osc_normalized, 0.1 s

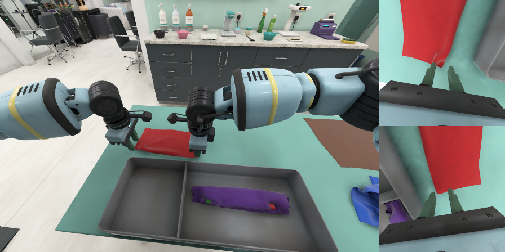R 486 -30 864, 9 -1 -100, 99 -11 9, 31. L 513 207 863, 8 -2 -100, -99 11 -8, 30. Base. Head 0 46. Camera 209 0 1268, 70 0 -72, 0 -100 0

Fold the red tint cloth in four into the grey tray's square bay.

[0.007, 0.000, 0.059, 0.000, 0.000, 0.000, 0.45, 0.005, -0.001, 0.059, 0.000, 0.000, 0.000, 0.46, 0.000, 0.000, 0.000, 0.000, 0.000]
